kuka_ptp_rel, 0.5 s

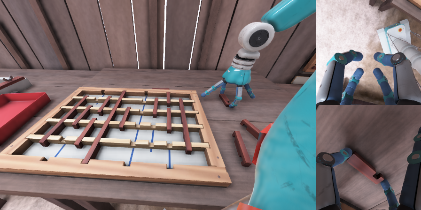R joints 10 104 -56 120 78 -42 -105, 231 -522 16, 0 0 -100, -70 72 -1, 76, tips 0 -46 123, 95 0 110, 0 44 123, -96 0 109. L joints 81 79 -73 120 -80 85 -7, 389 303 226, -1 0 -100, 41 -91 0, 31, tips 0 22 123, 22 0 123, 0 -22 123, -22 0 123. Torso joints 491. Base. Head -43 38. Camera 139 -59 277, 58 -54 -61, -68 -73 0

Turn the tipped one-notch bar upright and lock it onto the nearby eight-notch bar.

R: GRIP(57.9)
R: SET_thumb({thumb_x 0.0, thumb_y 8.1, thumb_z -1.0})
R: SET_index({index_x -6.7, index_y 0.0, index_z 5.6})
R: SET_middle({middle_x 0.0, middle_y -9.0, middle_z -0.8})
R: SET_ring({ring_x 4.9, ring_y 0.0, ring_z 4.7})
L: GRIP(31.3)
